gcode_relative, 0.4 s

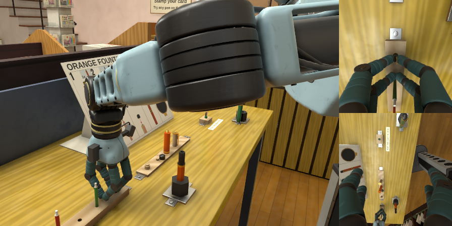R 250 -298 330, 0 0 -100, -97 26 0, 112, tips 19 -66 131, 19 66 131, -19 66 131, -19 -66 131. L 506 162 37, 0 0 -100, -95 31 0, 2, tips 19 9 131, 19 -10 131, -19 -5 131, -19 7 131. Base. Camera 305 626 397, 15 -93 -34, -98 -17 4

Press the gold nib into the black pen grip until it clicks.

T2 G91 G1 X-0.9 Y0.3 Z12.0 A0.0 B0.0 C0.0 S0.0
